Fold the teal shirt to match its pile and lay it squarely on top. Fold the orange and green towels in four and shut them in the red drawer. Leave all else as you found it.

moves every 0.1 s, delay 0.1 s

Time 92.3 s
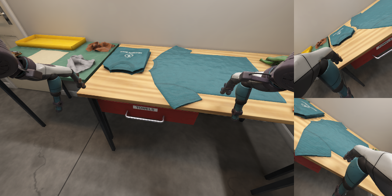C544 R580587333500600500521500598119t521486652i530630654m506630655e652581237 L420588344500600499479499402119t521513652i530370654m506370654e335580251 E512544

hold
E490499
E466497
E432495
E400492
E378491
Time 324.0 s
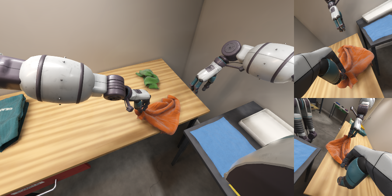C549 R581634384500600500404500473036t522530653i530586655m506586655e655561298 L492640352500600500424500435000t520450653i525430654m505446651e378532296 E480549

L486476518500497500500e500473496
L486477518500497500500e499475495
L485476517500497500500e498477493
L485476516500497500500e499478493
L484476516500497500500e498479492
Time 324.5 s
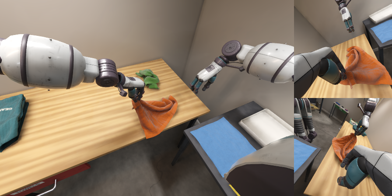C549 R581634384500600500404500473036t522530653i530586655m506586655e655561298 L485627361500600500428500431000t520450653i525430654m505446651e378519293 E480549

L484478515500497500500e498483493
L484476514500497500500e495484491
L484477513500496500500e493488490
L483476513501496499500e491489488
L482476512502496498500e491489487
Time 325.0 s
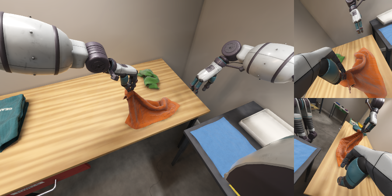C549 R581634383500600500404500473036t522530653i530586655m506586655e655561298 L476615369500600500433500426000t520450653i525430654m505446651e376510288 E480549

L482477511502495499500
L481476510502495499500
L481477510502496499500
L480476509502496499500
L479476509502495499500e490491485
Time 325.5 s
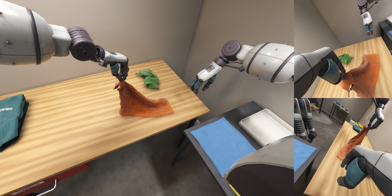C549 R581634383500600500404500473036t522530653i530586655m506586655e655561298 L466602375503600504439505421000t520450653i525430654m505446651e370506281 E480549

L478477508502495498500e491491485
L478477507501495498500e490492484
L478476506501496499500e490493484
L482482505501497499500
L488487504501497499500
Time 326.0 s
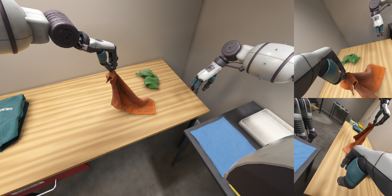C549 R581634384500600500404500473036t522530653i530586655m506586655e655561298 L455590379505600507446509416000t520450653i525430654m505446651e365502273 E480549

L493493502501498500500
hold
hold
L501500500
hold
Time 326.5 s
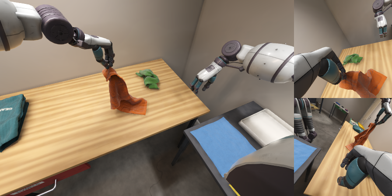C549 R581634383500600500404500473036t522530653i530586655m506586655e655561298 L452587380505599509448510415000t520450653i525430654m505446651e363501270 E480549

hold
hold
hold
hold
hold
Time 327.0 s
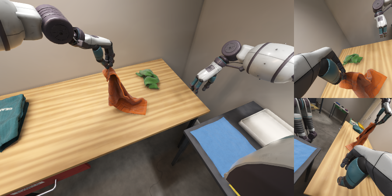C549 R581634383500600500404500473036t522530653i530586655m506586655e655561298 L452587380505599509448510415000t520450653i525430654m505446651e363501270 E480549

hold
hold
hold
hold
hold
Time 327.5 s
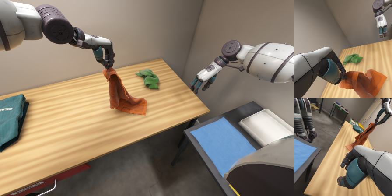C549 R581634383500600500404500473036t522530653i530586655m506586655e655561298 L452587380505599509448510415000t520450653i525430654m505446651e363501270 E480549

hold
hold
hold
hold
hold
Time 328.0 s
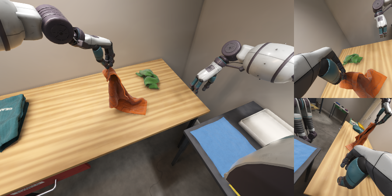C549 R581634383500600500404500473036t522530653i530586655m506586655e655561298 L452587380505599509448510415000t520450653i525430654m505446651e363501270 E480549

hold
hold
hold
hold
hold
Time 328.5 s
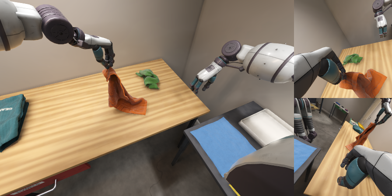C549 R581634383500600500404500473036t522530653i530586655m506586655e655561298 L452587380505599509448510415000t520450653i525430654m505446651e363501270 E480549

R497499501498503502500t500503500i500497500m500497500
R494497501497507504500m500499500
R491496502496511506500t501511498i500492498m500496499
R489495502495513507500t500502500i500498500m500498500
R487495501494514509500t500506499i500495499m500497499
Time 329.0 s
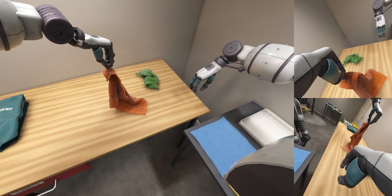C549 R578633384493600496401493485026t522536653i530580654m506584654e656560297 L452587380505599509448510415000t520450653i525430654m505446651e363501270 E480549

R486495501494515509500t499497501i500502501m500499500
R485496501494515509500i500502500
R484497500494515509500
R484497500494515509500
R483497499495515509500
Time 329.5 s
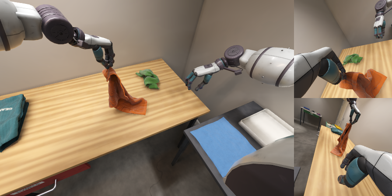C549 R569631384476596488404477514028t521534653i530582654m506582654e657559295 L452587380505599509448510415000t520450653i525430654m505446651e363501270 E480549

R483498499495515509500
R482499498494515509500
R481499498494515509500
R481499497495515509500
R481499497495515509500
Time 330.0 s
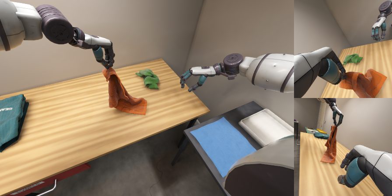C549 R559629383458590487416466542028t521534653i530582654m506582654e659556292 L452587380505599509448510415000t520450653i525430654m505446651e363501270 E480549

R480499496494515509500
R479500496494515509500
R480500496495515509500
R483501496496512507500
R487500497497509505500
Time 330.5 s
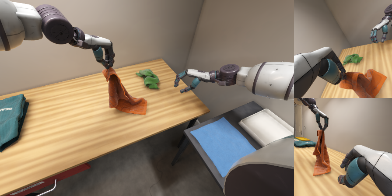C549 R548629382441580492437461567028t521534653i530582654m506582654e661553289 L452587380505599509448510415000t520450653i525430654m505446651e363501270 E480549

R488500498497507504500
R488501497497507505500
R485501497496510506500
R480502495495514508500
R477501493494516509500
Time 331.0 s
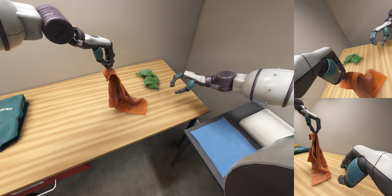C549 R540629380433574497452461579028t521534653i530582654m506582654e661556287 L452587380505599509448510415000t520450653i525430654m505446651e363501270 E480549

R477500493494516509500
R477500493495515509500
R476501493494514509500
R476503493493512511500e493534493
R475503493494510514500e490541491
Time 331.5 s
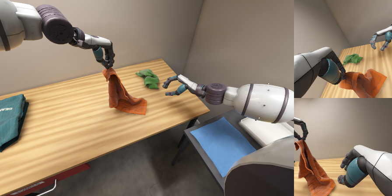C549 R527628377423563508482466592028t521534653i530582654m506582654e661571282 L452587380505599509448510415000t520450653i525430654m505446651e363501270 E480549

R474505491494509515500e487546489
R473505490493508515500e485545490
R472506490493508514500e483543492
R470508490493509514500e480543493
R469507490493509515500e477544492
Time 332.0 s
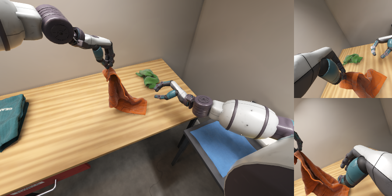C549 R513630373411542515506476597028t521534653i530582654m506582654e654593277 L452587380505599509448510415000t520450653i525430654m505446651e363501270 E480549

R469507489493509515500
R468509489493509514500
R467509489493508514500
R467507490494508514500
R467507492494508512500
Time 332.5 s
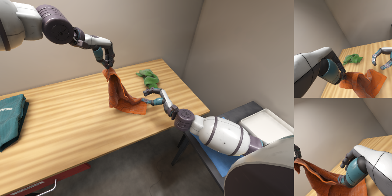C549 R495634368405520526525493596028t521534653i530582654m506582654e638619270 L452587380505599509448510415000t520450653i525430654m505446651e363501270 E480549

R470506499496505507500
R476504505e474521503
R487502506500500501500e486510504
R495501502e495503502
Re500499501
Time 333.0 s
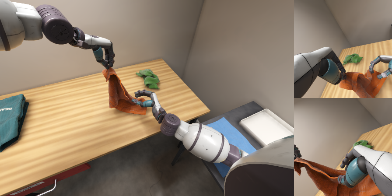C549 R483635368406512531532501595028t521534653i530582654m506582654e622635266 L452587379505600508448510415000t520450653i525430654m505446651e363501270 E480549

hold
hold
hold
hold
hold
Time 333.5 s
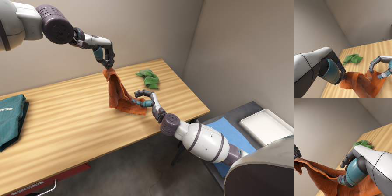C549 R483635368406512531531500595028t521534653i530582654m506582654e622635267 L452587380505599509448510415000t520450653i525430654m505446651e363501270 E480549

hold
hold
hold
hold
hold
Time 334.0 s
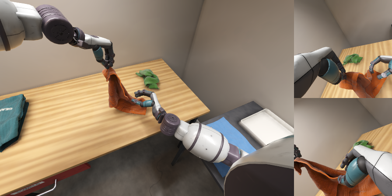C549 R483635368406512531531500595028t521534653i530582654m506582654e622635267 L452587380505599509448510415000t520450653i525430654m505446651e363501270 E480549

hold
hold
hold
hold
hold
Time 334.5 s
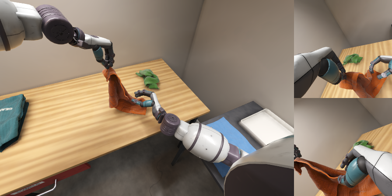C549 R483635368406512531531500595028t521534653i530582654m506582654e622635267 L452587380505599509448510415000t520450653i525430654m505446651e363501270 E480549

hold
hold
hold
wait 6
R497501500t500501500i500501500m500501500
R494503501t500504499i500498500m500499500
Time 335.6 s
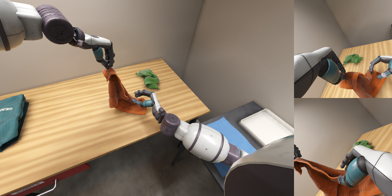C549 R483635368406512531531500595028t521534653i530582654m506582654e622635267 L452587380505599509448510415000t520450653i525430654m505446651e363501270 E480549

R490505502t500501500i500499500
R487505503t500502500m500499500
R485504503t500506499i500497499m500499500
R485504503500500499500t500499500i500499500
R486504504
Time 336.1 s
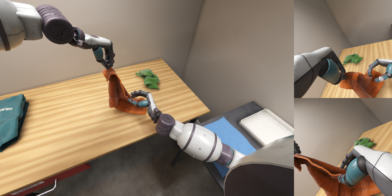C549 R477638369406512531531500595022t522539653i530580654m506581654e617639268 L452587380505599509448510415000t520450653i525430654m505446651e363501270 E480549

R486503504i500501501
R485504504
R485503505
R485501505e485507504
R486502504
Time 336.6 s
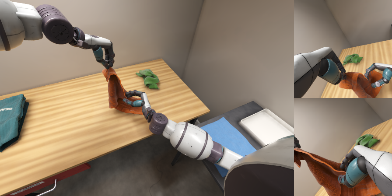C549 R469639372406512531531500595025t521535653i530581655m506581654e610642272 L452587380505599509448510415000t520450653i525430654m505446651e363501270 E480549

R489501504
R492501503
R496501502
hold
hold
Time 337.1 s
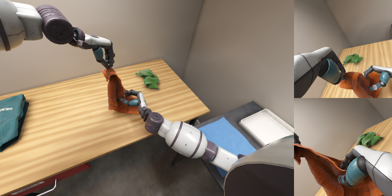C549 R464640373406512531531500595025t521535653i530581655m506581654e604644274 L452587380505599509448510415000t520450653i525430654m505446651e363501270 E480549

hold
hold
hold
hold
hold
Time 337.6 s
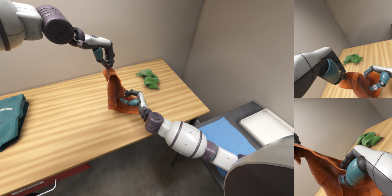C549 R464640373406512531531500595025t521535653i530581655m506581654e604644274 L452587380505599509448510415000t520450653i525430654m505446651e363501270 E480549

hold
R499499501t500503500i500496500m500498500
R498499502t500505500i500494500m500496500
R498500502i500494500m500496500
R498500502t500504500i500494499m500496500
R498499502t500504500i500494500m500496500
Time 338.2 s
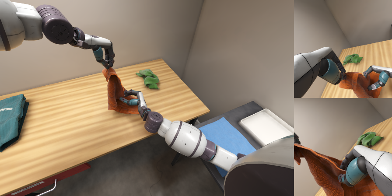C549 R464640374406512531531500595017t521539653i530576655m506578654e604644275 L452587380505599509448510415000t520450653i525430654m505446651e363501270 E480549

R498499502t500504500i500495500m500496500
R498500501t500504500i500495500m500496500
R497500501t500504500i500494500m500496500
R497500502t500504500i500494500m500496500
Rt500504500i500494500m500496500
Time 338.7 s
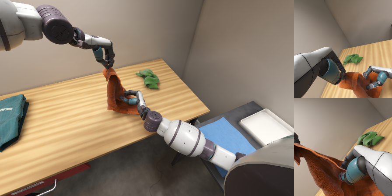C549 R463640375406512531531500595005t522544653i530568655m506572654e602644276 L452587380505599509448510415000t520450653i525430654m505446651e363501271 E480549

R499500501t500505500i500494499m500495500
R499499500501500501500t500506499m500495500
Rt500503499i500496499m500495500
R500500500500500500500m500495500
Rt500505499i500495499m500500499
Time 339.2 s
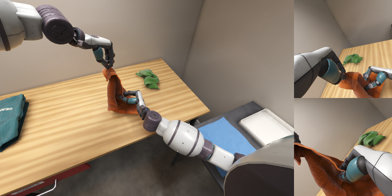C549 R462640375406511531531500595000t521545654i530565656m506565655e601645275 L452587380505599509448510415000t520450653i525430654m505446651e363501271 E480549

Rt501519494i499486495m500497497
Rt503533487i498478490m501492495
Rt505542481i498470486m501488494
Ri497471486m501490495
hold
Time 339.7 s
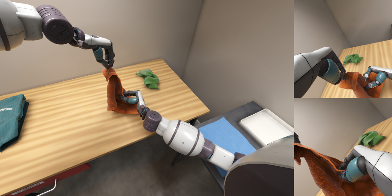C549 R462640375406512531531500595000t522546654i531563655m506561653e602645276 L452587380505599509448510415000t520450653i525430654m505446651e363501271 E480549

Rt505541481m501491495
hold
hold
hold
hold
Re505496506
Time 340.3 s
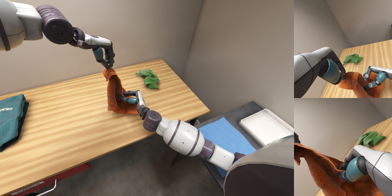C549 R462640375406512531531500595000t521546654i531563655m505561653e602645276 L452587380505599509448510415000t520450653i525430654m505446651e363501271 E480549

Re510490515
R500500500e512485521
Re513483523
Re512483524
Re511482524
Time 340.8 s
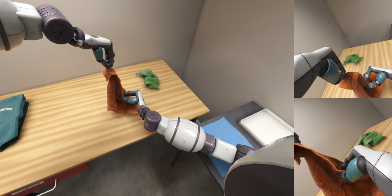C549 R462640375406512531532500595000t521546654i531563655m505561653e606639283 L452587380505599509448510415000t520450653i525430654m505446651e363501270 E480549

Re510481525
Re509480525
Re508481524
Re507480524
Re506480523
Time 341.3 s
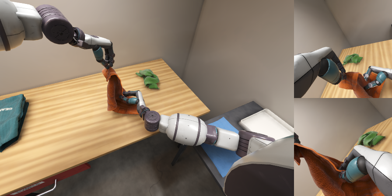C549 R462639375406512531532500595000t521546654i531563655m505561653e611630296 L452587380505599509448510415000t520450653i525430654m505446651e363501270 E480549

Re505479523
Re503479522
Re503479522
Re502480522
R500500500e501480521
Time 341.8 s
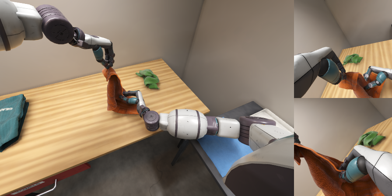C549 R462640375406511531532500595000t521546654i531563655m505561653e612619308 L452587380505599509448510415000t520450653i525430654m505446651e363501271 E480549

Re500479521
Re499479520
Re498480519
Re497480519
Re496480519
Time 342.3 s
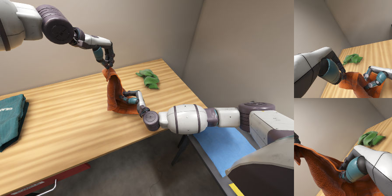C549 R462639375406511531532500595000t521546654i531563655m505561653e612609318 L452587380505599509448510415000t520450653i525430654m505446651e363501271 E480549

Re495480519
Re494480518
R499499500500499500500e495481516
R500497500501497500500e499486510 L498499498
R500495500502495500500e504490503 L496498497500499500500
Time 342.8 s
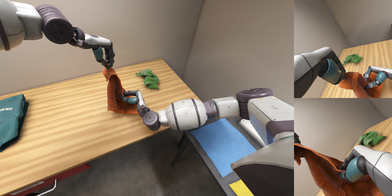C549 R462639375405511530531500595000t521546654i531563655m505561653e609598328 L452587380505599509448510415000t520450653i525430654m505446651e363501270 E480549

R500492500503493500500e508491500 L493495496500498500500
R501489500504491501500e509489500 L492493495501498499500
R501489499505490501500 L491495494500498499500
R500488499505490501500 L491494495500498500500
R500487501505490501500 L491493496500498500500
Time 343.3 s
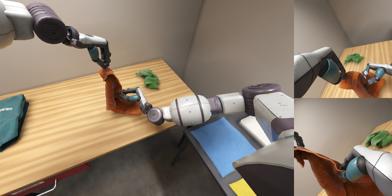C549 R462634374402508517516493598000t521546654i531563655m505561653e613593329 L448585377506599509450511414000t520450653i525430654m505446651e361500267 E480549

R501487501505490501500 L492494495500497500500
R501486500505490501500 L492494494
R501486500505490501500 L492494494501498500500e497493490
R501486500505490501500 L491493495501497500500e496494489
R500485501505490500500 L491492495500497500500e494496488
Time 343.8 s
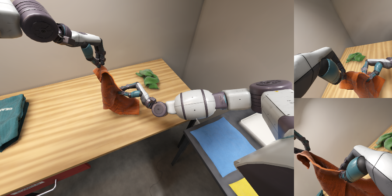C549 R462627374400506500499484599000t521546654i531563655m506561653e617589328 L444582375505599511454512412000t520450653i525430654m505446651e358498261 E480549

R500485501505491498500 L491494494500498500500e495498490
R501486500505492496500 L491496494500498500500e495498490
R501480501505493495500 L491490495501497500500
R501481500505493494500 L491490493501496499500
R501482500506493493500 L492492492501497499500
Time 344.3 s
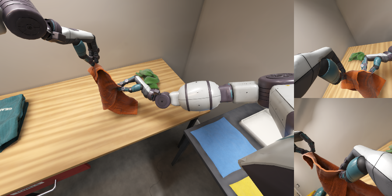C549 R462618373402513485483476595000t521546654i531563655m506561652e621581329 L439577371505599512459513410000t520450653i525430654m505446651e356496255 E480549

R501481501506494493500e506479503 L491492494501497500500
R501481501506494493500 L491492495501497500500
R501481501506494493500 L491492494501497500500
R501482500505493492500 L491492493501497499500
R500479500505493493500 L492491493501497499500
